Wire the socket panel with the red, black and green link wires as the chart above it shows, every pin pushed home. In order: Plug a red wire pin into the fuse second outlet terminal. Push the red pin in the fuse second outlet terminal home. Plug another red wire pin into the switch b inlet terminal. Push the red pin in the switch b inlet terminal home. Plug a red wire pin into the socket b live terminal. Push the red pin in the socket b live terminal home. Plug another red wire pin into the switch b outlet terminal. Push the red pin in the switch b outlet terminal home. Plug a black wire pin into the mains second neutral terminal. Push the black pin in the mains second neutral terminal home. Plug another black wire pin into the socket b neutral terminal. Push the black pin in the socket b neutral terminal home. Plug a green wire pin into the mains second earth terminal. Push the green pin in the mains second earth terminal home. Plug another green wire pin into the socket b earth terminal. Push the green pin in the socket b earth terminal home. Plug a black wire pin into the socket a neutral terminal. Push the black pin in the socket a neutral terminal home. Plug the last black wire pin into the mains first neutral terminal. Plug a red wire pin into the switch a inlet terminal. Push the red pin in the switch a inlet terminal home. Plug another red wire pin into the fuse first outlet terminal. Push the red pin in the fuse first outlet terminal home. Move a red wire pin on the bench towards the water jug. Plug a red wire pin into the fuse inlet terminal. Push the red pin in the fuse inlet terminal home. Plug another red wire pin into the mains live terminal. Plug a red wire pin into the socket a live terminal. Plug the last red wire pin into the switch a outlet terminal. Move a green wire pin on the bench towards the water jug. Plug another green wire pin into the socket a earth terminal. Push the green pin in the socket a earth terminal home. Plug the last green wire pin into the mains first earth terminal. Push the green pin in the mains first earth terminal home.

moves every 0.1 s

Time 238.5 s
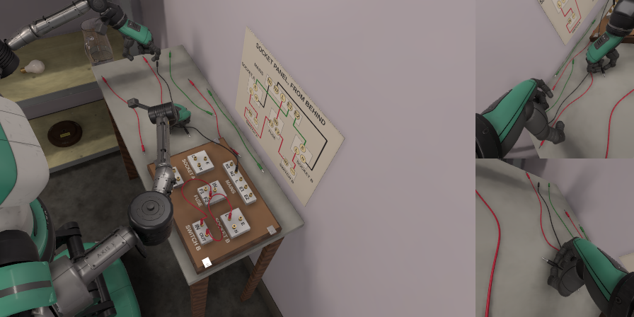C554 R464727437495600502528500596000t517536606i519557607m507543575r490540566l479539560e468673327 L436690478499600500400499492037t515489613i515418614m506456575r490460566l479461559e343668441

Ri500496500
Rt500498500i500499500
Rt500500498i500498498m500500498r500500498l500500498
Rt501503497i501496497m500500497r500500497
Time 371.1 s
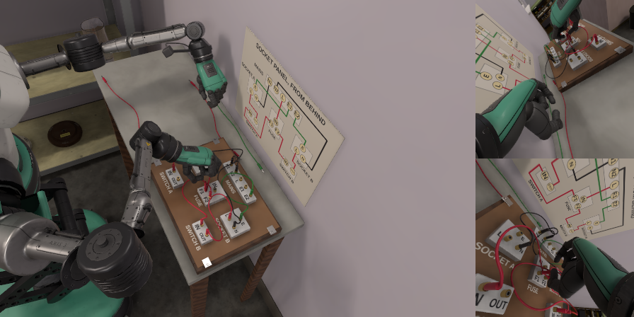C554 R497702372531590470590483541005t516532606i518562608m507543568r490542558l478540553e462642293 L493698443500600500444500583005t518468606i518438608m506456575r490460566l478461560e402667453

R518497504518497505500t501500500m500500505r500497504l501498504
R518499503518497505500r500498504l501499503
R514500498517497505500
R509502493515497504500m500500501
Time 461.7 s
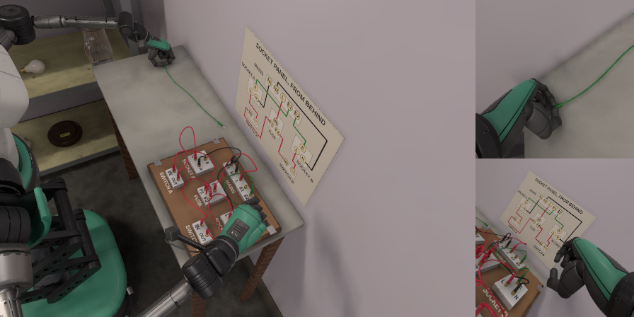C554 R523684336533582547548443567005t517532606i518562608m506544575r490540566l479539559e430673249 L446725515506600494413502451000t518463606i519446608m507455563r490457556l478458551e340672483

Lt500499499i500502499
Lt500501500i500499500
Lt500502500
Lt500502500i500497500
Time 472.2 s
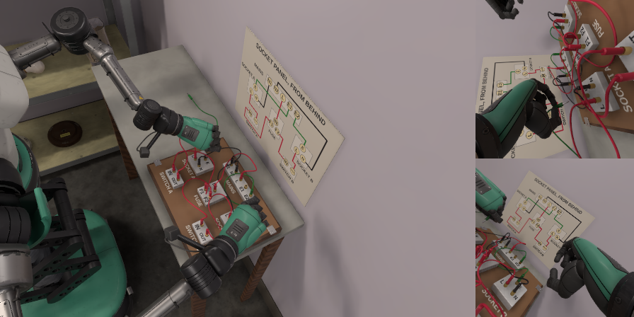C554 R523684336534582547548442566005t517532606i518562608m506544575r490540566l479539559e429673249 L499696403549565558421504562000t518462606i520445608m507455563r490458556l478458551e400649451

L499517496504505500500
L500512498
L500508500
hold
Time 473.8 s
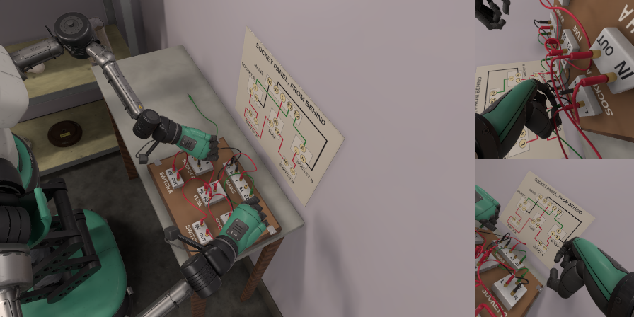C554 R523684336534582547548442566005t517532606i518562608m506544575r490540566l479539559e429673249 L499702401551563558424502565000t518462606i520445608m507455563r490458556l478458551e401653451

L498505499
L498504498
L497503497497501501500
L496501497494501501500
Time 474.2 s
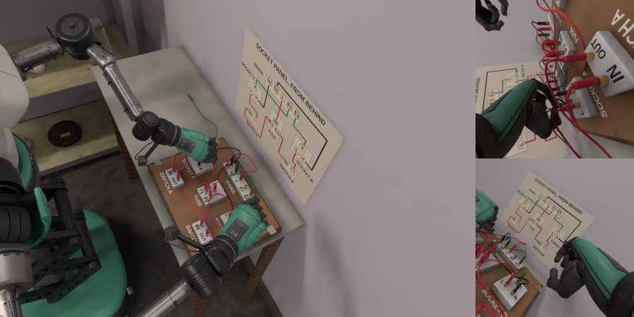C554 R523684336534582547548442566005t517532606i518562608m506544575r490540566l479539559e429673249 L498704400552564557424502565000t517462606i520445608m507455563r490458556l478458551e401653451

L494500496489501502500
L493500495485501502500e492503512
L494500496486501502500e492504512
L496499497490501501500
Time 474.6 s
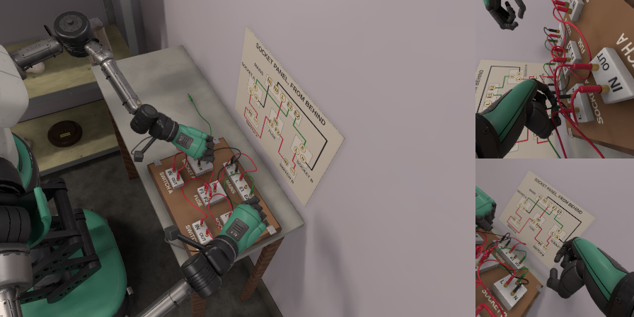C554 R523684336534582547548442566005t517532606i518562608m506544575r490540566l479539559e429673249 L496704399551574545425513565000t517463606i520445608m507455563r490458556l478458551e398655456

L498500498494501501500
hold
L499500499
hold
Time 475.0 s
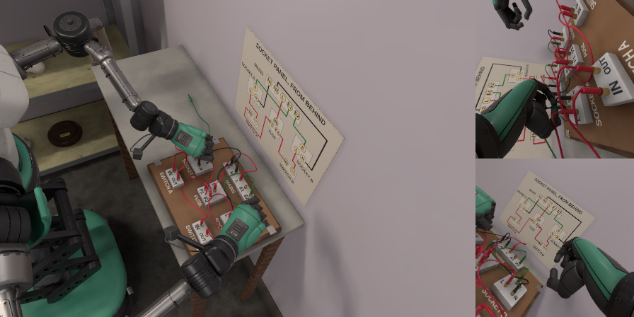C554 R523684336534582547548442566005t517532606i518562608m506544575r490540566l479539559e429673249 L496704398551576540426515565000t517463606i520445608m507455563r490458556l478458551e398656457

hold
hold
hold
hold
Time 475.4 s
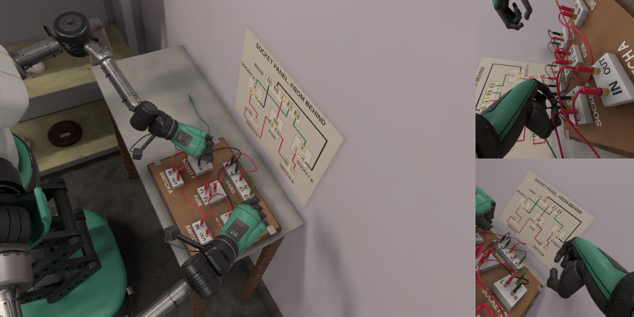C554 R523684336534582547548442566005t517532606i518562608m506544575r490540566l479539559e429673249 L496704398551576540426515565000t517463606i520445608m507455563r490458556l478458551e398656457

hold
hold
hold
hold
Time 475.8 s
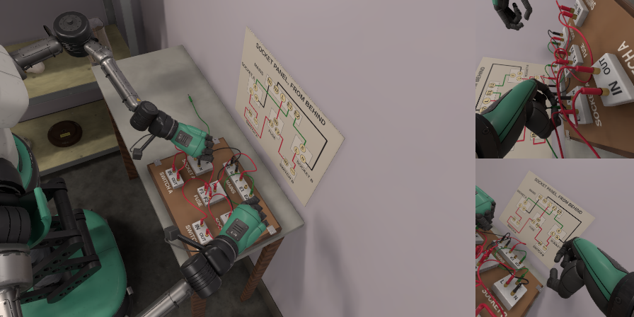C554 R523684336534582547548442566005t517532606i518562608m506544575r490540566l479539559e429673249 L496704398551576540426515565000t517463606i520445608m507455563r490458556l478458551e398656457

hold
hold
L499501500t502493496i501508495r500499500
L499502500t502489494i501512493
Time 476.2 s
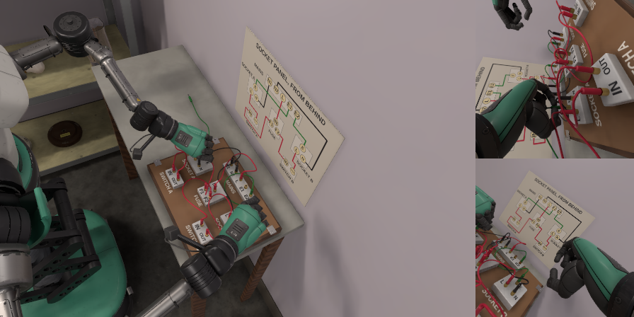C554 R523684336534582547548442566005t517532606i518562608m506544575r490540566l479539559e429673249 L496704398551576540426515565000t517463606i520445608m507455563r490458556l478458551e397656457

L499504500
L500505500
L500507501t502488493r500500499
L499509501
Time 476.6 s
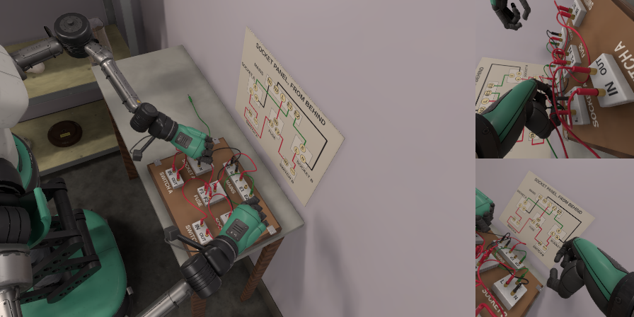C554 R523684336534582547548442566005t517532606i518562608m506544575r490540566l479539559e429673249 L496706398551576540426516565000t516462606i521445609m507455563r490457556l478458551e398657457

L499510501
L500509501
L500506502t503489495i500513491
hold
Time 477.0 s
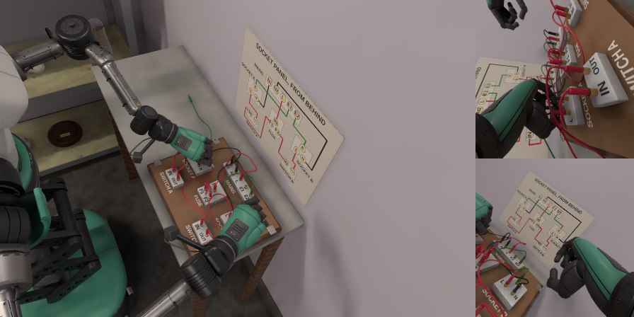C554 R523684336534582547548442566005t517532606i518562608m506544575r490540566l479539559e429673249 L495708398551576540426516565000t515461605i521445610m507455563r490457556l478458551e398659457

hold
hold
hold
hold
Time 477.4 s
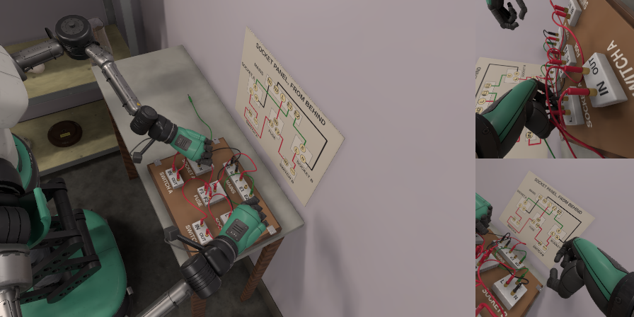C554 R523684336534582547548442566005t517532606i518562608m506544575r490540566l479539559e429673249 L495708398551576540426516565000t515461605i520445610m507455563r490457556l478458551e398659457

hold
L500502502t504491495i501512491m500501501r500500501
L500500501t503497498i500506494m500501505r500502503l500501501
L500497500499500501500t503504501i500497497m500502510r500502505l501501504
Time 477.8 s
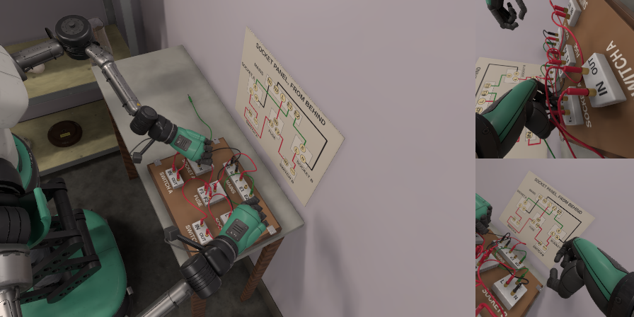C554 R523684336534582547548442566005t517532606i518562608m506544575r490540566l479539559e429673249 L495708398551576540426515565000t516462605i519444609m507456564r490458557l478458551e398659457

L499493499497500502500t502506502i499494498m500500508r500502508l501502505
L497488498494501504500t501506502i499493500m499500506r500501507
L496485496491502507500t500505501i498496501m499500503
L498484495488503509500t500503500m500500502l500500502
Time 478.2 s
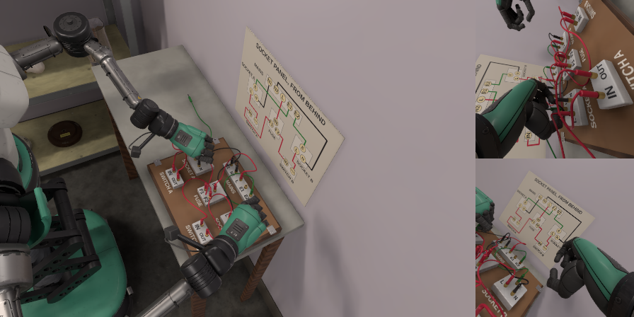C554 R523684336534582547548442566005t517532606i518562608m506544575r490540566l479539559e429673249 L494705396547582533426516565006t517468607i518438608m506456573r490460565l479460556e397657458

L501485494487503510500r500500501e498491500
L507489492486503510500l500500502
L512492489485503511500
L515497490485503511500t500499500
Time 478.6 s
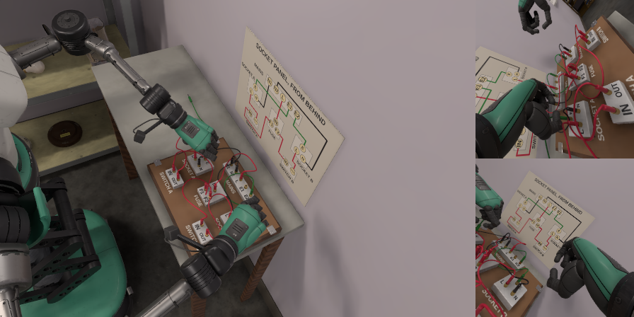C554 R523684336534582547548442566005t517532606i518562608m506544575r490540566l479539559e429673249 L496700393537591516426519565007t517470607i518438608m506456574r490460566l479460558e398655457

L516498493485503511500t500498500l500501501
L514501499485503510500
L510503503487503508500
L505505504492502505500
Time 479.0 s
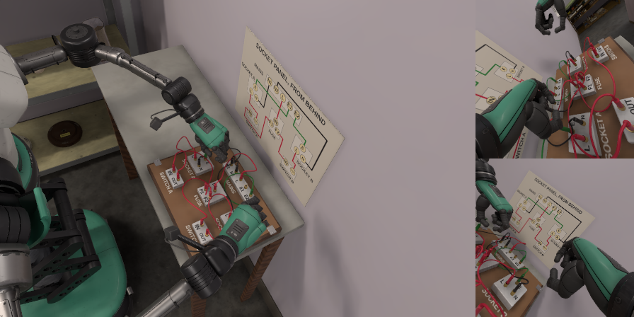C554 R523684336534582547548442566005t517532606i518562608m506544575r490540566l479539559e429673249 L502701390522597492426522564006t517468607i518438608m507456574r490460566l478461559e401663453

L502507503497501503500
L500510502
L498513501
L498515501
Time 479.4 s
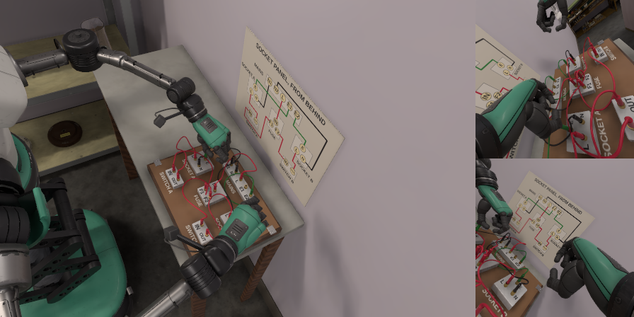C554 R523684336534582547548442566005t517532606i518562608m506544575r490540566l479539559e429673249 L502703391520597489427522564004t517466606i518438608m507456574r490460566l478461560e402665452

L499517501
L500519501t501503501e499505502
L501520501t502504502
L501520501t502505502
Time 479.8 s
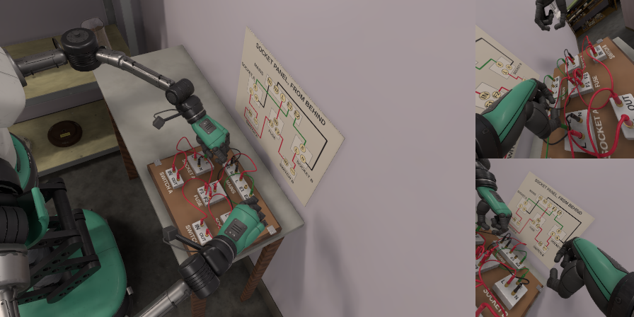C554 R522683336534582547547442566005t517532606i518562608m506544575r490540566l479539559e429673249 L501704391520597489426522564002t516464604i518438608m507456574r490460566l478461560e402665452

L501520501499500500500t503506503
Lt503507504
Lt504508505
hold
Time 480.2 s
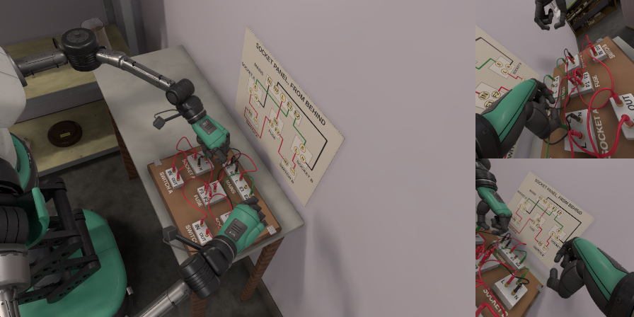C554 R522683336534582547547442566005t517532606i518562608m506544575r490540566l479539559e429673249 L501704391520598490426521564003t516465605i518438608m507456574r490460566l478461560e402665452

Lt504508504
Lt504508504
Lt504509504
hold
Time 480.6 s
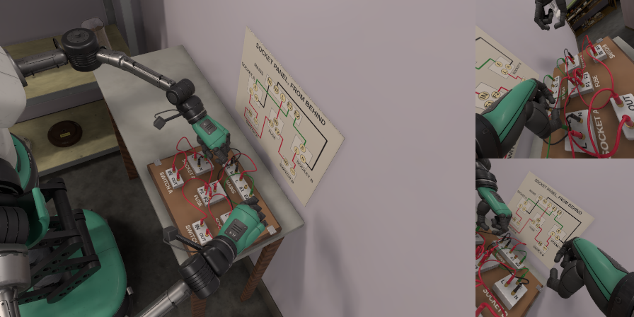C554 R522683336534581547548442566005t517532606i518562608m506544575r490540566l479539559e429673249 L501704391519598490426521564004t517466606i518438608m507456574r490460566l478461560e402665452

Lt505509504
L500521501
L500523501
L500524501t505509503
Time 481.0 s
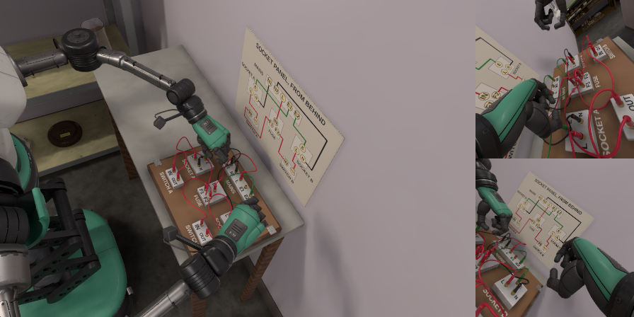C554 R522683336534581547547442566005t517532606i518562608m506544575r490540566l479539559e429673249 L502704391519598490426521564005t517467606i518438608m507456574r490460566l478461560e402665452

hold
hold
L500522501
L499519501t505509503
L499515501t506509502
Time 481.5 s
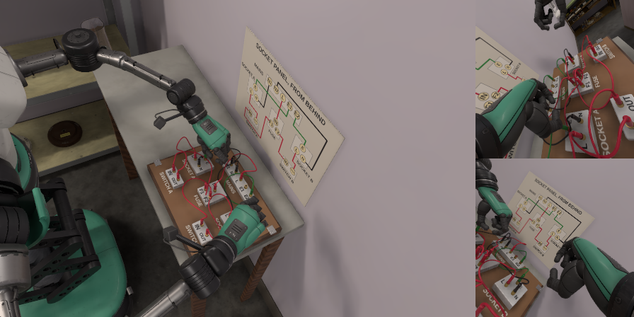C554 R522684336534582547548442566005t517532606i518562608m506544575r490540566l479539559e429673249 L502704391519598490426521564005t517467606i518438608m507456574r490460566l478461560e402665452

L499510501
L499506501t506509501
L499501501t505508501
L499498501
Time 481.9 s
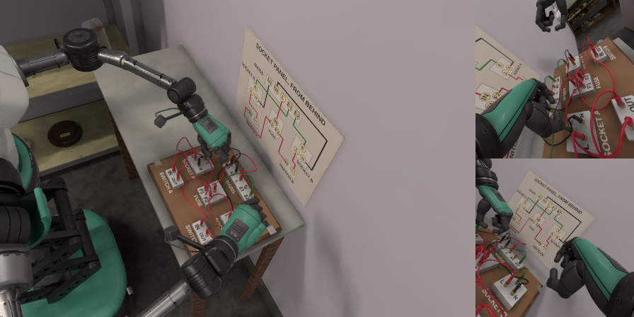C554 R523684336534582547548442566005t517532606i518562608m506544575r490540566l479539559e429673249 L502702391519598489426521564009t520471605i518438608m507456574r490460566l478461560e402665452

L498495500t502507501
L499492500
L500489500t497497500
L500490500t496493501
